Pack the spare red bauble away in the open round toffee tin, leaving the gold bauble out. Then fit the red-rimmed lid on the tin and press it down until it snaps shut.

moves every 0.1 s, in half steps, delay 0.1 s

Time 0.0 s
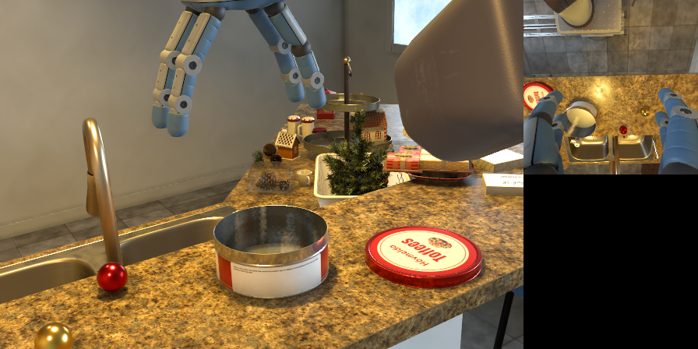C519 R491532389501600500414501448126t518426647i518574647m482574647r482426647e570491342

hold
R494506508t500504500i500496500m500496500r500504500
R483514520500498500500t500507500i500493500m500493500r500507500
R467526537t500510500i500490500m500490500r500510500
R453536551500496500500t500510500i500490500m500490500r500510500
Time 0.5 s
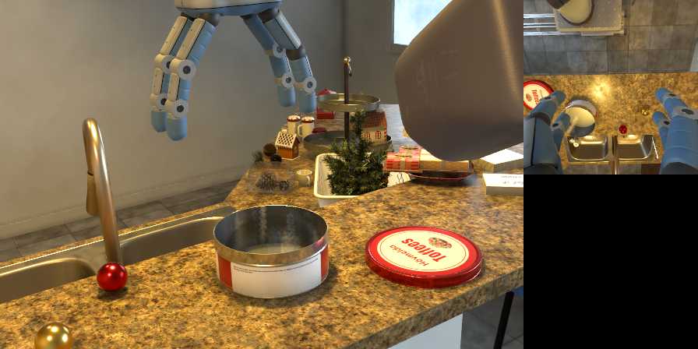C519 R488534392501600500415501448117t518433647i518566647m482566647r482434647e567491344

R442546565500496500500t500509500i500490500m500490500r500510500
R437550570501496502500t500507500i500490500m500490500r500510500
R437550570501496502500t500505500i500489500m500489500r500511500
R437552570502494499500t500505500i500489500m500489500r500511500
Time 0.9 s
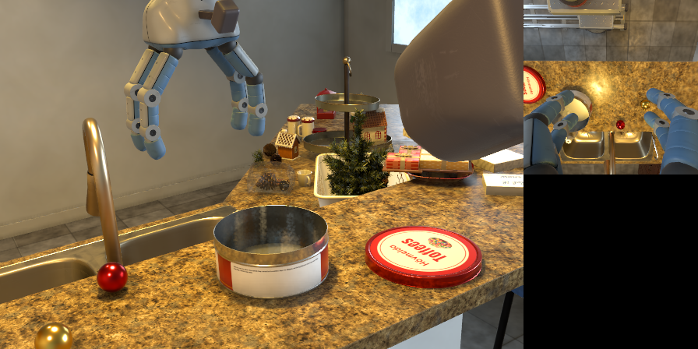C519 R477543404501600499416500445097t518443647i518556647m482556647r482444647e557491351

R435552571502494499500t500506500i500489500m500489500r500511500
R435552571501496502500t500507500i500489500m500489500r500511500
R437550570501496502500t500508500i500491500m500491500r500509500
R437550570502496501500t500508500i500496500m500496500r500504500
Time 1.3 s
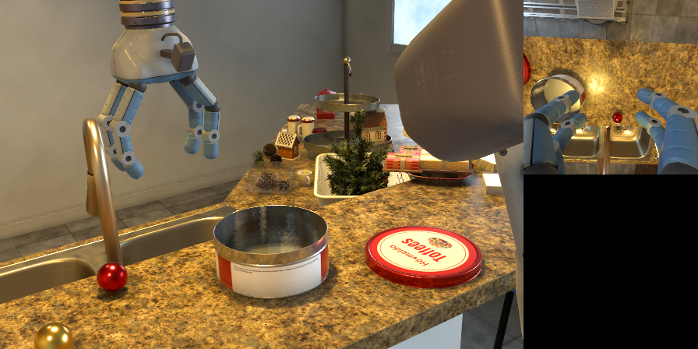C519 R463555421501600499418500442074t518452647i518541647m482541647r482459647e538495365

R437552570502496501500t500509500i500497500m500497500r500503500
R437554570501494502500t500498500
R439558568t500507499i500484497m500484497r500516497
R440560566t500502500i500499500m500499500r500501500
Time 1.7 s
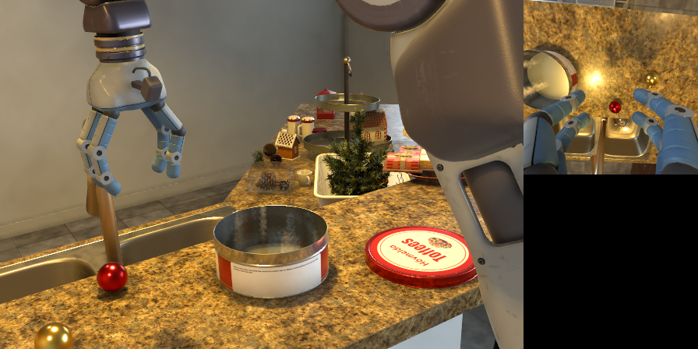C519 R451564434500600500420500439066t518456647i518538647m482538647r482462647e528501375

R442564565t500504500i500502500m500502500r500498500
R443570562t500502500
R451574554
R459574545t500501500
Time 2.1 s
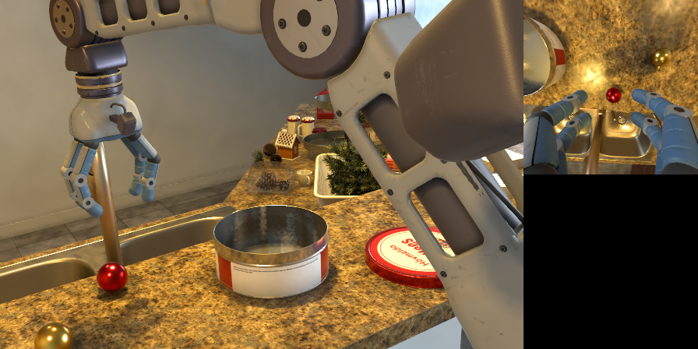C519 R438580448500600500420500439060t518462647i518537647m482537647r482463647e512514389

R470564534
R481548522
R492526509
R497510503
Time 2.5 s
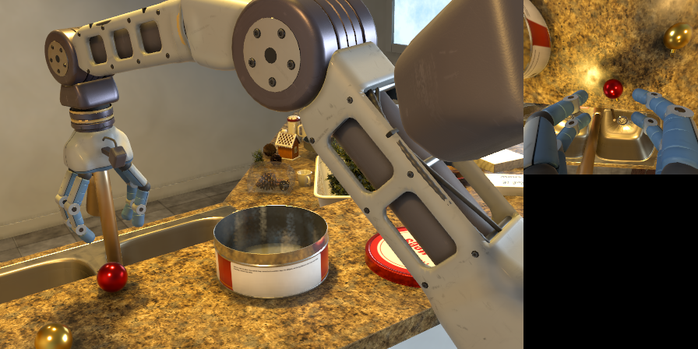C519 R434590453500600500421500439060t518462647i518538647m482538647r482462647e507520394

hold
R500500500
hold
R500510500i500499500m500499500r500501500
R499528498t500504499i500494499m500494499r500506499
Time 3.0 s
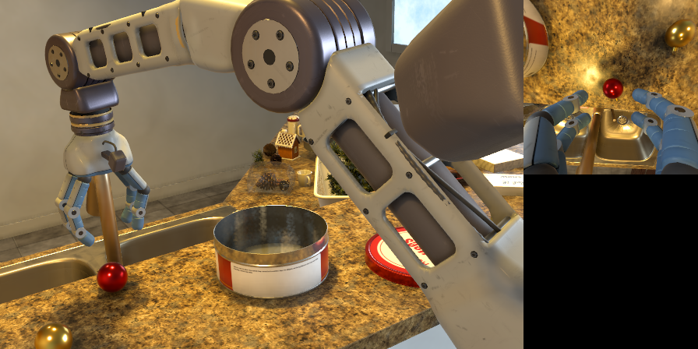C519 R434591453500600500420500439060t518462647i518538647m482538647r482462647e507520394

R497548497t500502500i500498500m500498500r500502500
R497560497t500505500i500496500m500496500r500504500
R498562499t500502500i500497500m500497500r500503500
R498560501t500506499i500491499m500491499r500509499
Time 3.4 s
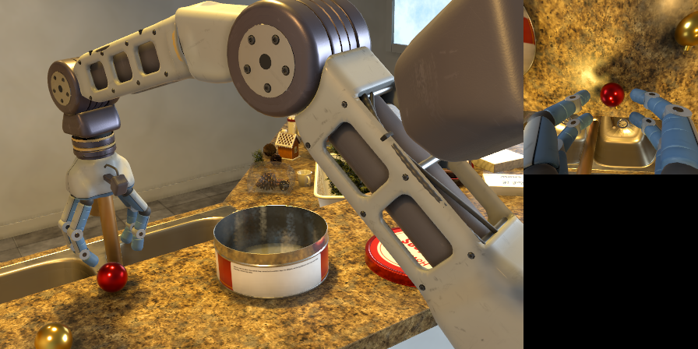C519 R433603453500600500420500439051t518466647i518533646m482533646r482467646e506522395

R500552500t500502500i500499500m500499500r500501500
R500544500t500504500i500496500m500496500r500504500
R500528500t500499501i500503501m500503501r500497501
R500512500
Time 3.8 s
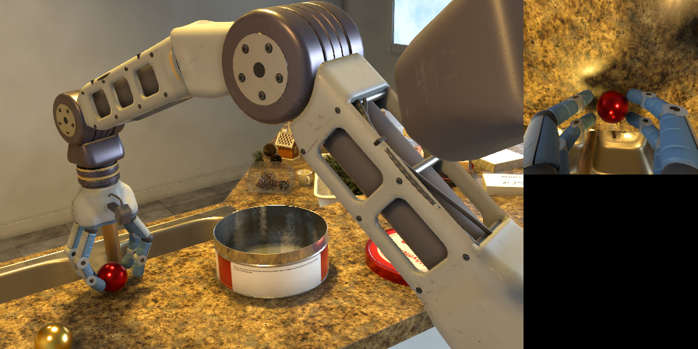C519 R433612453500600500421500439044t518470646i518529646m482529646r482471646e504524396

hold
Rt500501500i500499500m500499500r500501500
Rt500505500i500495500m500495500r500505500
R500500500t500508500i500492500m500492500r500508500
Rt500506500i500495500m500495500r500505500
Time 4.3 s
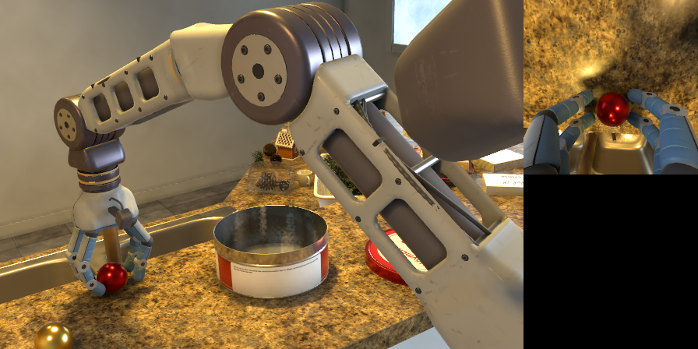C519 R433612453500600500421500439044t518470647i518530647m482530647r482470647e504524396

Rt500506500i500495500m500495500r500505500
Rt500502499i500498499m500498499r500502499
Rt500505498i500493498m500493498r500507498
Rt500508497i500488496m500488496r500512496
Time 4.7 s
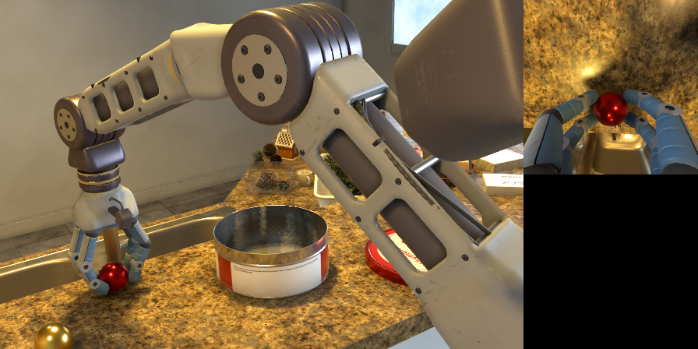C519 R433612453500600500421500439033t518476647i518525647m482525647r482475647e504524396

Rt500509497i500486496m500486496r500513496
hold
hold
R504480501i500488497
R513456500
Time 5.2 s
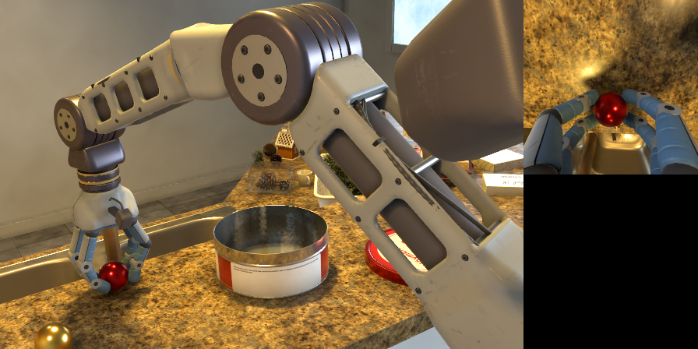C519 R433612453500600500421500439030t519477646i518523646m482523646r482477646e504524396

R526428503
R537414506500502500500
R557408508
R572414510500502500500
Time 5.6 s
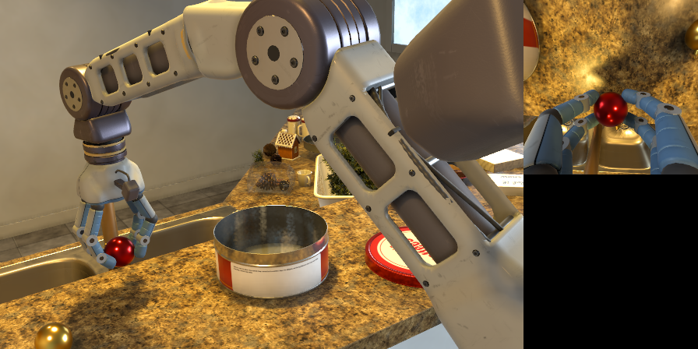C519 R439597454500600500420500440030t519477646i518523646m482523646r482477646e512516393

R591434513499502498500
R603454516499504498500
R611476517
R613492517500502500500
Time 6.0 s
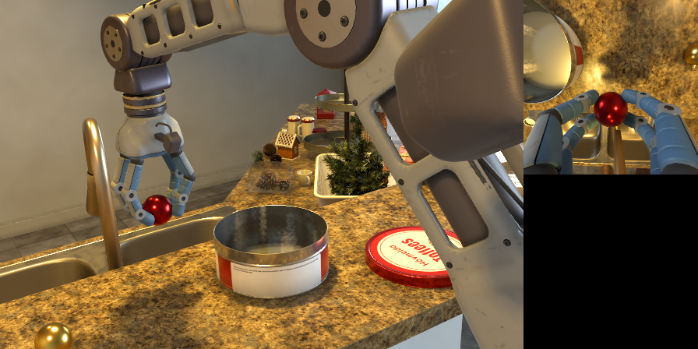C519 R458584456500600500419500442030t519477646i518523646m482523646r482477646e525507389

R615504516500502500500
R615510516
R611510515501502498500
R602510514501504498500
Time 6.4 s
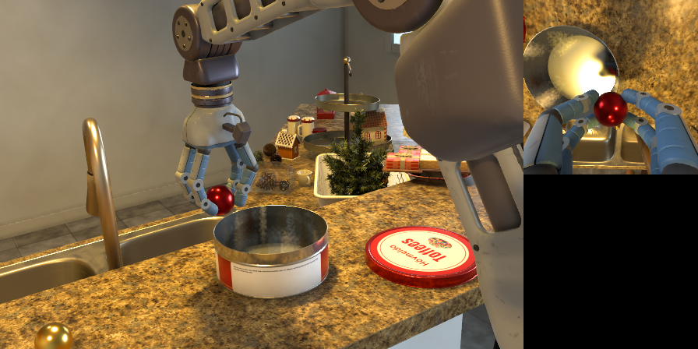C519 R482585460499600500418499442030t519477646i518523646m482523646r482477646e538501384

R579508512
R555506509
R526504505
hold
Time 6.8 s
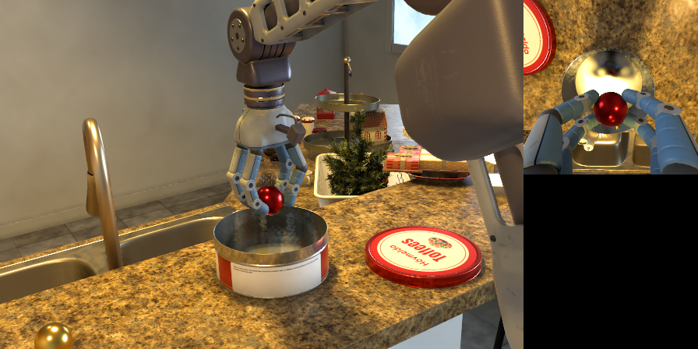C519 R497587462500600500417500444030t519477646i518523646m482523646r482477646e543499383

hold
hold
R498516501
R495538506
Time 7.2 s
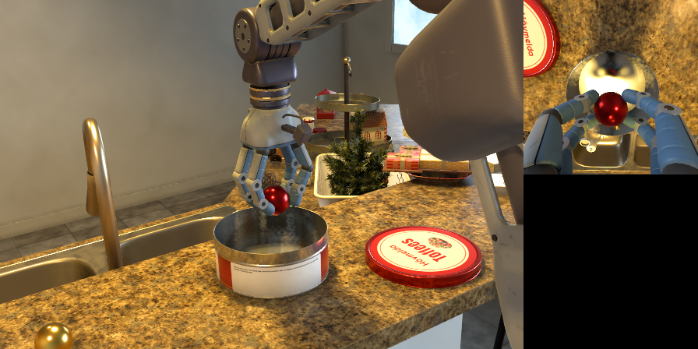C519 R497587462500600501417500444030t519477646i518523646m482523646r482477646e543499383

R492562509
R493572510
R494574508
R497568505
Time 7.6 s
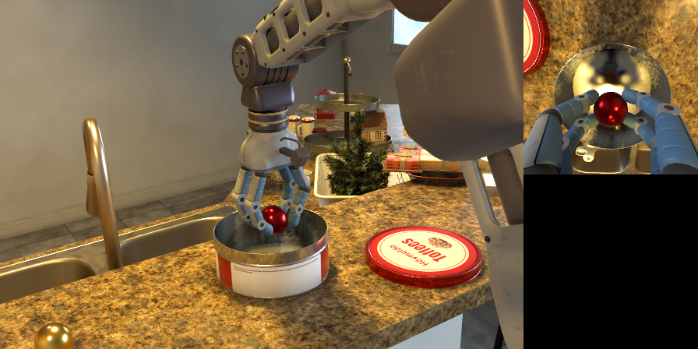C519 R496600464500600500417500444030t519477646i518523646m482523646r482477646e540502388

R498556501
R500542500t500506498i500491497m500491497r500509497
R500522500t500502499i500497499m500497499r500503499
R500508500t500499500i500501500m500501500r500499500
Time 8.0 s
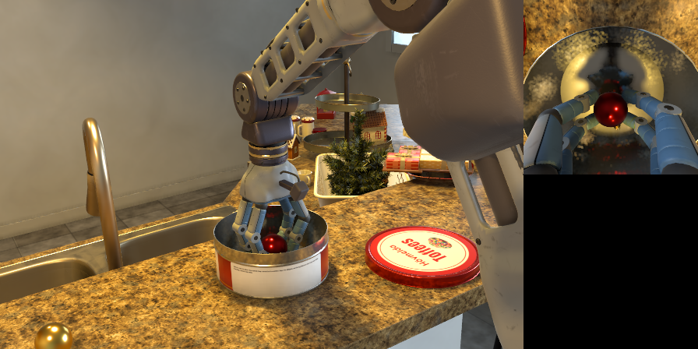C519 R496610464500600500417500444030t519477646i518523646m482523646r482476646e538504392

hold
Rt500499500i500501500m500501500r500499500
Rt500499500
Rt500497500i500503500m500503500r500497500
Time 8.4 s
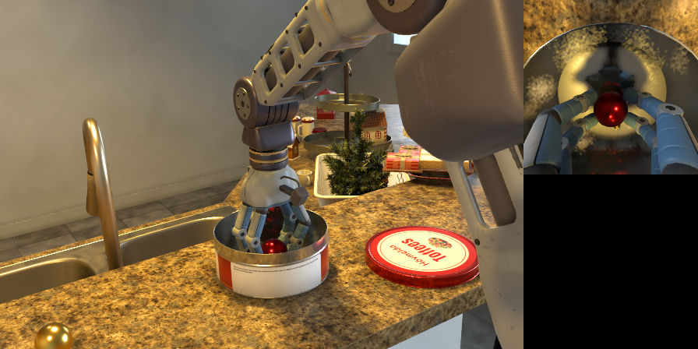C519 R496611464500600500417500444034t519475646i518525646m482525646r482475646e538504391

Rt500496500i500504500m500504500r500496500
Ri500504500
hold
Rt500499500
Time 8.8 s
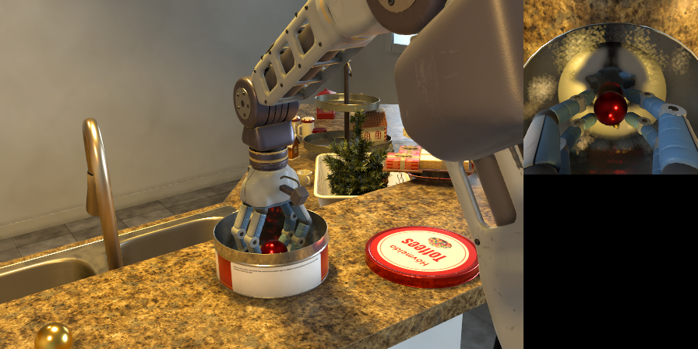C519 R496611464500600500417500444043t519471646i518529646m482529646r482471646e538504391

Rm500501500
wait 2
R500480500t500496500i500504500m500504500r500496500
R500456500t500498500i500502500m500502500r500498500
R500428500500502500500t500495500i500505500m500505500r500495500
R504414499t500493500i500507500m500507500r500493500
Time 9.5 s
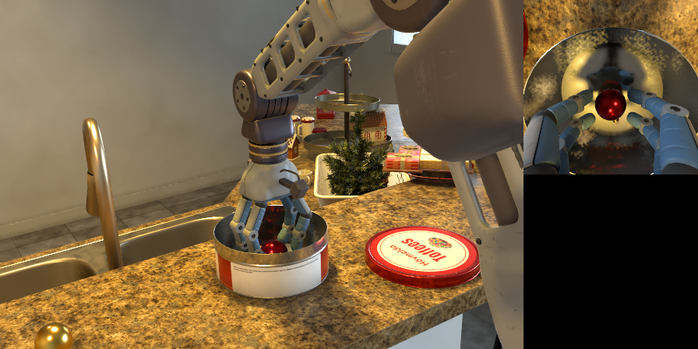C519 R496605464500600501417500444047t519468646i518532646m482532646r482468646e540502389

R517414501500504500500t500490500i500510500m500510500r500490500
R536430502t500489500i500512500m500512500r500488500
R568458505t500489500i500512500m500512500r500488500
R597478505500502500500t500489500i500512500m500512500r500488500
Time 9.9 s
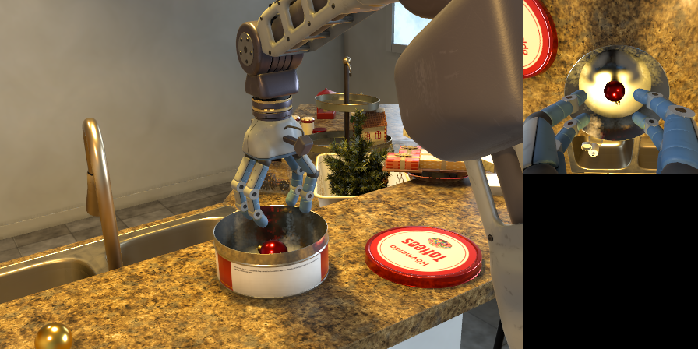C519 R499590464500600501416500446066t519458646i518541646m482541646r482459646e543500385

R612494505500504500500t500489500i500512500m500512500r500488500
R614502504t500489500i500512500m500512500r500488500
R614508506499502498500t500488500i500512500m500512500r500488500
R614508506499504498500t500489500i500512500m500511500r500488500
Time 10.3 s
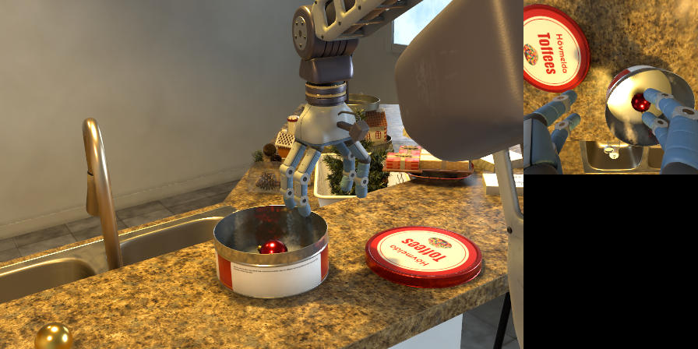C519 R523588465499600501415500447098t519443646i518557647m482557647r482443647e554496379

R614512506t500488500i500511500m500511500r500489500
R612520505t500492501i500511500m500511500r500489500
R601532504m500508500
R585544504t499496500r500496500
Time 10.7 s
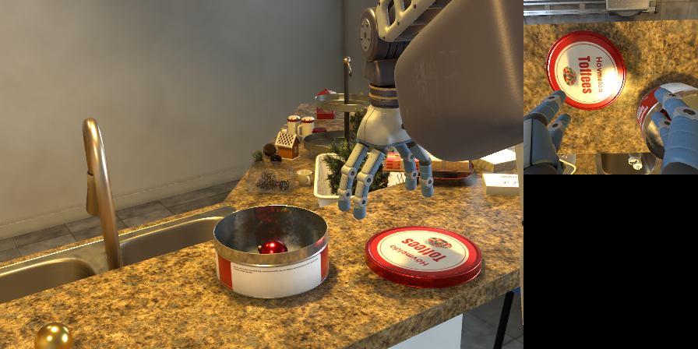C519 R547591466500600500414500448126t519429647i518572647m482572647r482428646e560496378

R555546503i500501500
R527538500
R506522500
hold
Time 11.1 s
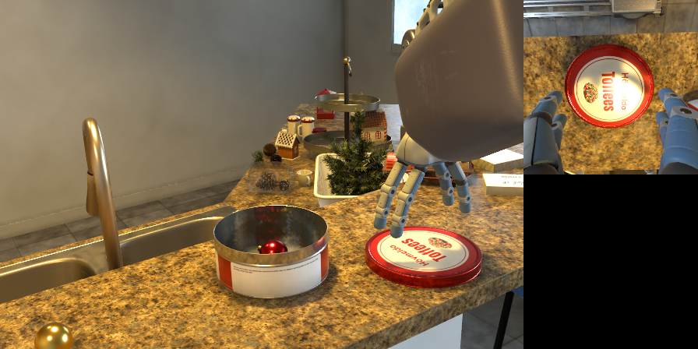C519 R557599466500600500414500448126t518426647i518574647m482574647r482426646e562496381

R498502501
hold
R500500500
Rt500496498i500505498m500504498r500496498
Rt500487492i500514493m500514493r500486493
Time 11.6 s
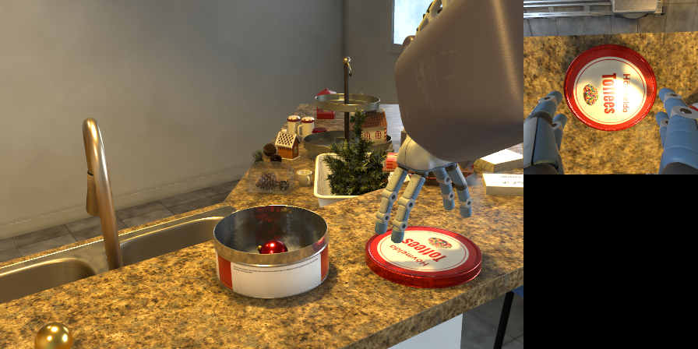C519 R556600467500600500414500448126t518426647i518574647m482574647r482426646e562496381

Rt500478485i500523486m500523486r500477486
Rt500477483i500523484m500524484r500476484
Rt500485488i500516488
hold
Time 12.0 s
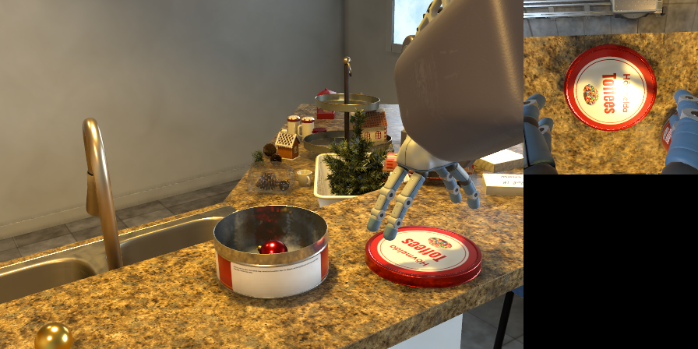C519 R556600467500600500414500448126t518402631i518597633m482597633r482403633e562496381

hold
hold
R501520502502500501500i500501499
R501542504
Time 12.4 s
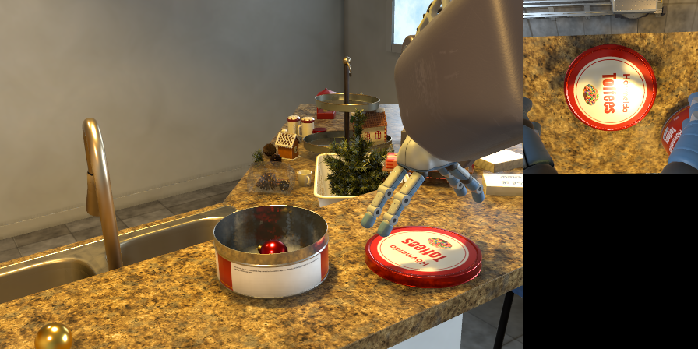C519 R556600467500600500414500448126t518398627i518602629m482602629r482398629e562497382

R502560506503498503500
R502564506505498503500
R501556504
R501540502
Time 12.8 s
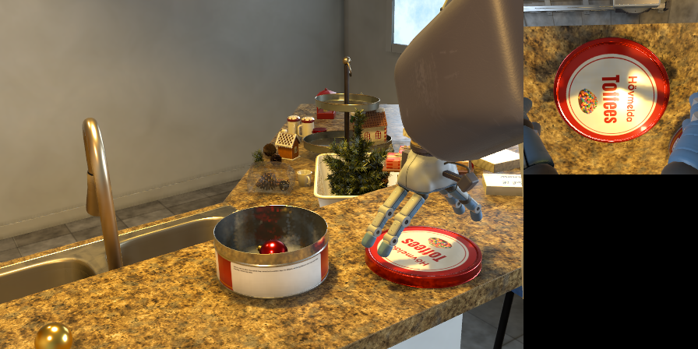C519 R557612468498600503415500448126t518398627i518602629m482602629r482398629e562499387

R500530500
R500524500
hold
R500504500
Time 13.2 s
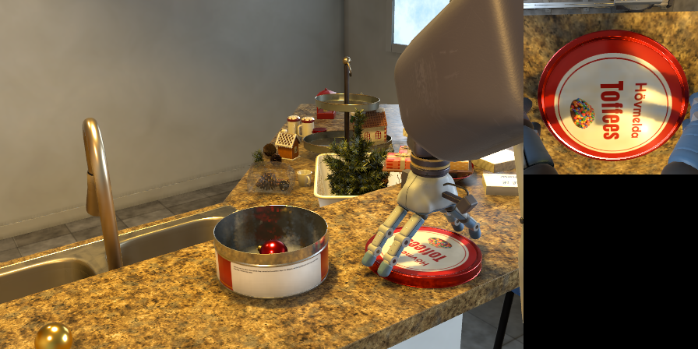C519 R557618468498600503415500448126t518398627i518602629m482602629r482398629e562500390

hold
Rt500504503i500496503m500496503r500504503
Rt500508506i500492505m500492505r500508505
Rt500510508i500489507m500489507r500511507
Rt500499498i500499500m500501499r500500501
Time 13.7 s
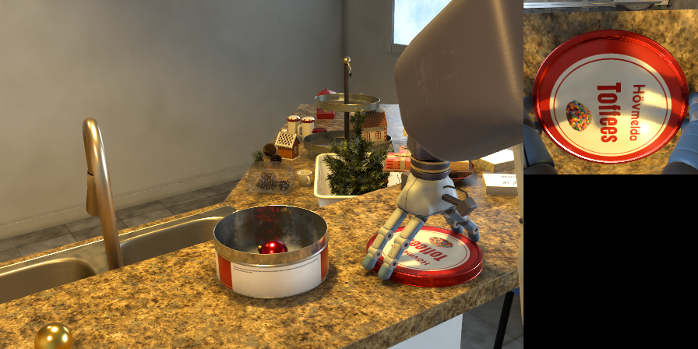C519 R557618468498600503415500448126t518402630i518599631m482599631r482401631e562500390

Rt500500499i500498502m500499501r500502502
hold
Ri500499501
hold
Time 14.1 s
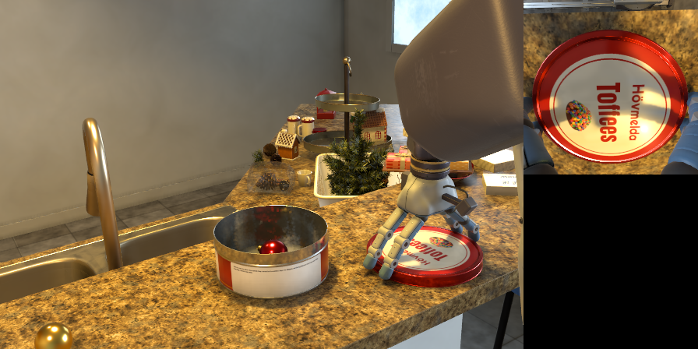C519 R557618468498600503415500448126t518402629i518599631m482599631r482401631e562500390

hold
Rt500503502i500495504m500495504r500506504
hold
Rr500505504
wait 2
Rt500501501i500498502m500498502r500503502
Rt500501500i500501500m500501500r500501500
Rt500499499i500501499m500501499r500499499
hold
Rt500498499i500500499m500500499r500498499
Rt500498499i500501500r500498499
R500500500498498501500t500505505i500497502m500497502r500505503
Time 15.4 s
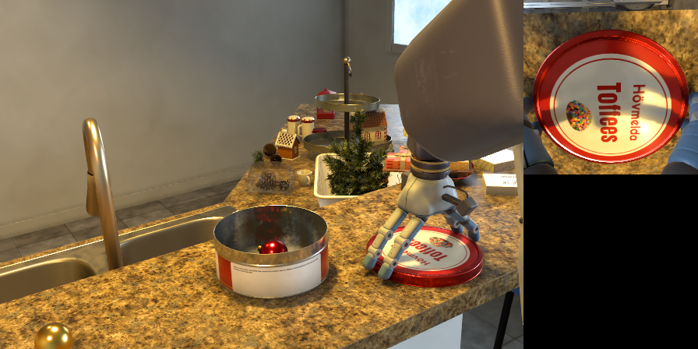C519 R557618468498600503415500448126t518401628i518600630m482600630r482399630e562500390

Rt500509508i500492505m500494504r500510506
Rt500505504i500489507m500499500r500503502
Rt500500499i500501500m500497503
Rt500500499i500500501m500496503r500501501
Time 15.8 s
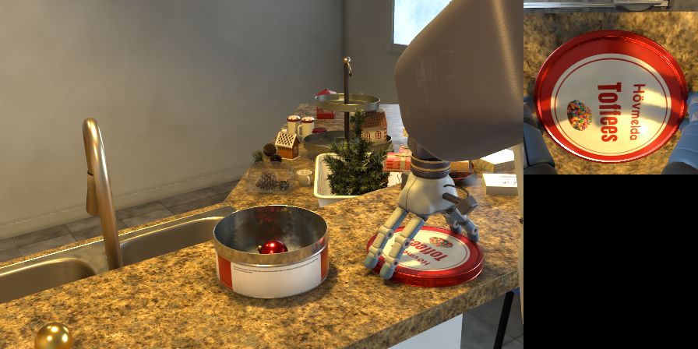C519 R557618468498600502415500447126t518402629i518600630m482599631r482401631e562500390

hold
Ri500497502
hold
Ri500498501
Ri500499501r500503503
hold
Rt500507505i500491507m500488508r500512508
Rt500516510i500477514m500474514r500525515
Rt500524513i500464518m500460518r500539518
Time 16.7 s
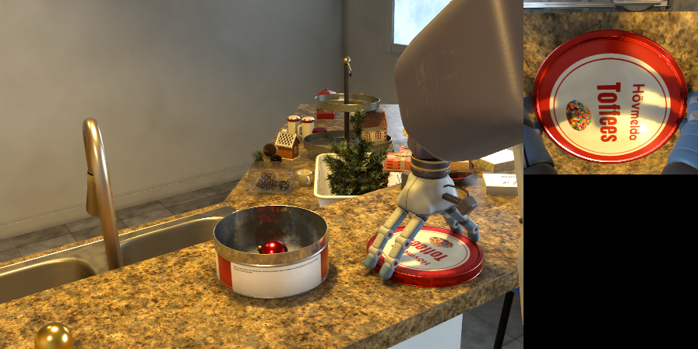C519 R557618468498600503415499447126t518402630i518599632m482597632r482401631e562500390

Ri500464517m500460517
Rr500538517
Rt500523511
hold
Rt499523511
hold
R500502500
R500498500
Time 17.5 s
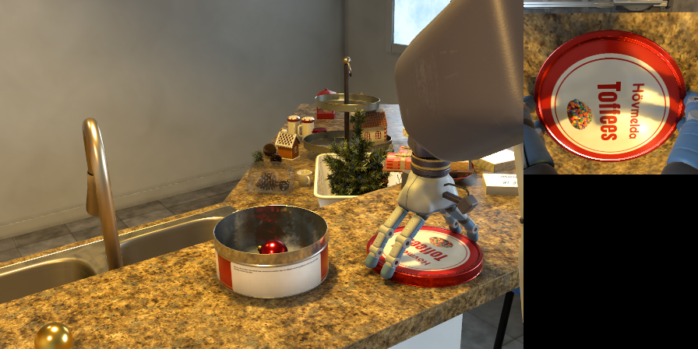C519 R557617468498600503415499447126t519404631i518597633m482596633r482403633e562500390

R500494500
R500492500
R500490500501500498500t500518509i500467516m500464516r500533514
R498484499t500522509i500457511m500457511r500539508
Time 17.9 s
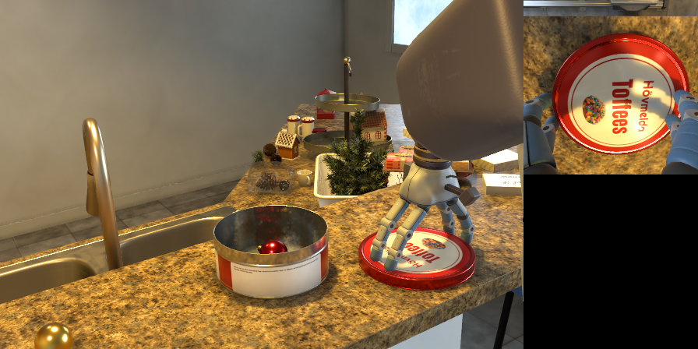C519 R556614468494600501415495447126t518423641i518582642m482579643r482425645e563499389

R495460497t500522508i500458509m500457508r500539506
R491434498t500489498i500510496m500515495r500486495
R479414500503498497500i500528492m500533491r500469491
R473422500m500534491r500467491
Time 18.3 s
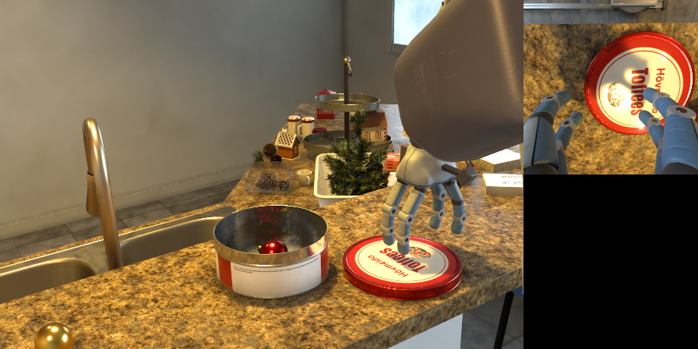C519 R555604468496600502415498447117t518430646i518563648m482561649r482438649e562498384

R481458499i500511495m500512494
Rm500503498r500497498
hold
R500500500
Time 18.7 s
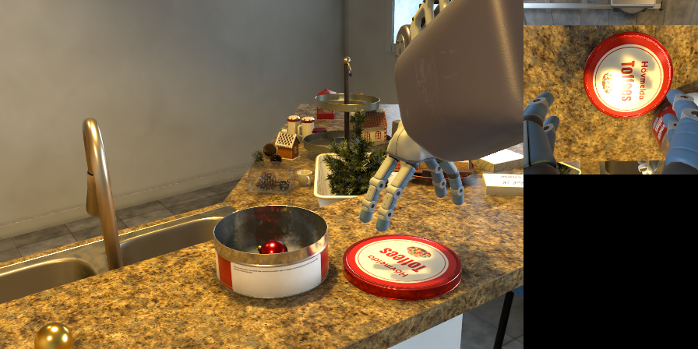C519 R552596468497600503416499446126t518417641i518582641m482583641r482417641e561496380

hold
R497500497500496500500t500499499i500502499m500501499r500499499
R492506488499482498500t500496497i500505497m500505497r500495497
R486510479499468496500t500492494i500508494m500508494r500492494
R483512476499460496500t500490493i500511493m500511493r500489493
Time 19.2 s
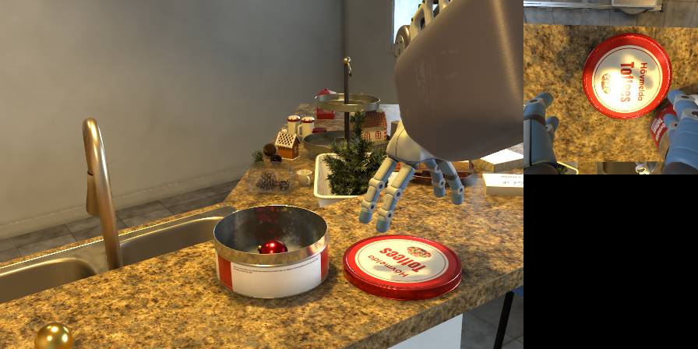C519 R551597466497600502420499440126t518414639i518585640m482585640r482415640e561496379

R482512474499460496500t500489491i500513492m500512492r500488492
R482512474497462497500t500489491i500513492m500513492r500488492
R486512479497468497500
R492508488499482498500i500504497
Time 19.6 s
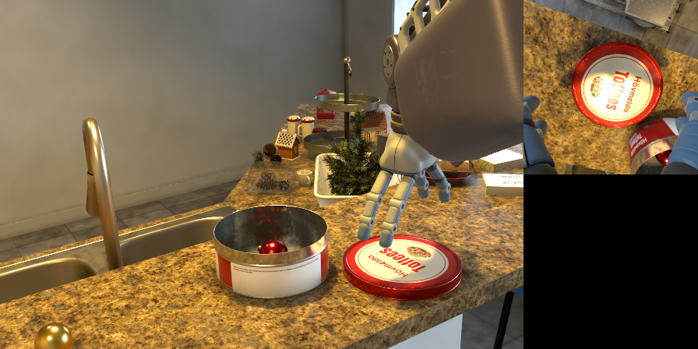C519 R548599461499600501438500422126t518403630i518598632m482598632r482403632e560495377

Rt500499499
Rr500497498
hold
R500506500
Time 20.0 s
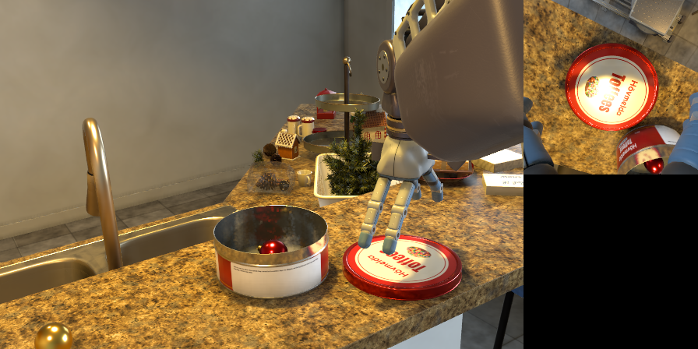C519 R547600460500600500444500417126t518399627i518602629m482603628r482399629e559495376

R499524502501500502500
R499544502501498504500
R499560502501498504500
R499562502503500503500
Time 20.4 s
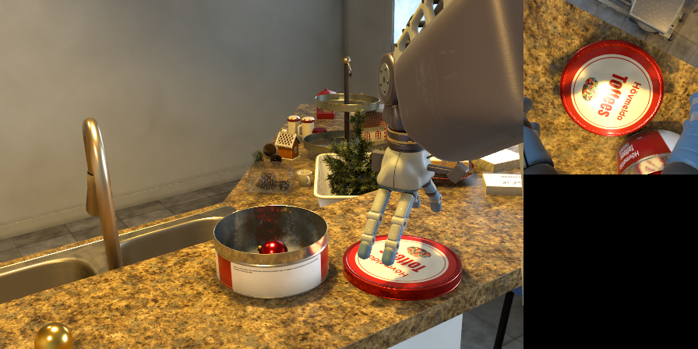C519 R546608460498600501445500417126t518399627i518602629m482603628r482398628e559496380

R498550501
R500536500501500502500
R500528500
R500522500
